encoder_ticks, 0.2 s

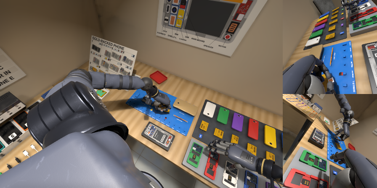R joints 26 25 -35 85 84 -76 -73, 460 -65 89, -4 26 -97, -13 96 26, 96, tips 15 -12 123, 21 106 124, 4 106 125, -13 107 122, -28 104 102. L joints 15 62 -41 97 83 -38 -30, 450 295 54, -6 -10 -99, -73 68 -2, 1, tips 17 -34 106, 18 -57 108, 7 -43 70, -10 -41 62, -21 -40 56. Torso joints 814. Base. Head 51 51. Camera 98 60 716, 39 49 -78, 78 -62 0
2345,2333,1648,3017,2999,1183,1217,96,15,-12,123,21,106,124,4,106,125,-13,107,122,-28,104,102,2215,2750,1576,3152,2993,1610,1712,1,17,-34,106,18,-57,108,7,-43,70,-10,-41,62,-21,-40,56,814,0,0,2048,2633,2629

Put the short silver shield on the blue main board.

2345,2333,1648,3017,2999,1183,1217,96,15,-12,123,21,106,124,4,106,125,-13,107,122,-28,104,102,2162,2791,1570,3225,3044,1610,1611,0,18,-37,105,18,-55,107,7,-43,70,-10,-41,62,-21,-40,56,814,0,0,2048,2632,2629
